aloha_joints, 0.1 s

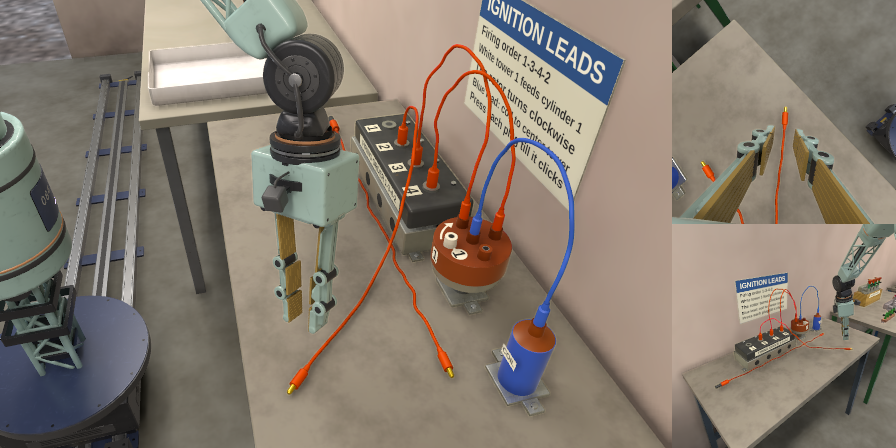R joints 41 43 94 -22 40 -64, 629 -625 122, -9 -24 -97, -65 75 -13, 34. Torso joints 150. Camera 539 -1132 712, 20 74 -64, 97 -26 0
[0.713, 0.753, 1.635, -0.382, 0.697, -1.124, 0.19, 0.150]

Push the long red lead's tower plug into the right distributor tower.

[0.702, 0.841, 1.530, -0.458, 0.838, -1.152, 0.19, 0.150]
